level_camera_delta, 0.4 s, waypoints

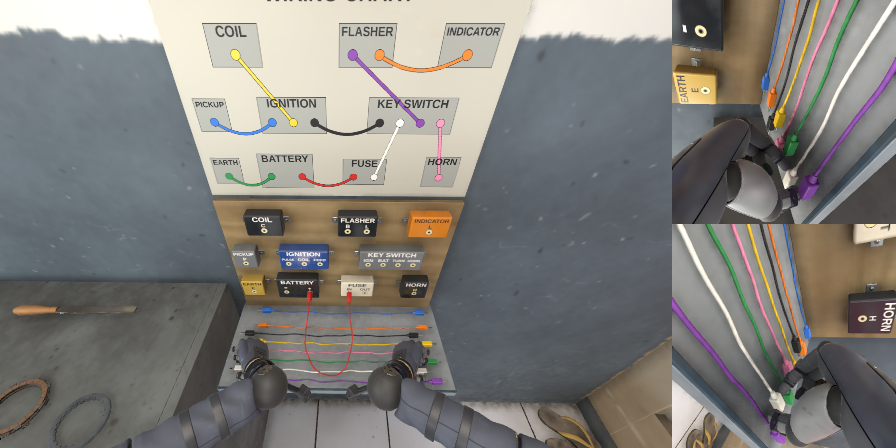R 213 729 318, 65 76 -2, 3 0 100, 9, tips 15 30 124, 15 64 126, 6 43 74, -10 40 66, -22 39 59. L -240 728 325, -64 77 1, -2 0 -100, 9, tips 15 -29 125, 16 -63 125, 6 -44 74, -10 -40 66, -21 -39 60. Base. Head 0 39. Camera 742, 0 62 78, 100 0 0

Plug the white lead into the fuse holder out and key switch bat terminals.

R500501500500500500493t501504500i501494500m500499500r500500500l500500500 L499502500500500500493t501494500i500504500m500500500r500500499l500500499 B500500500
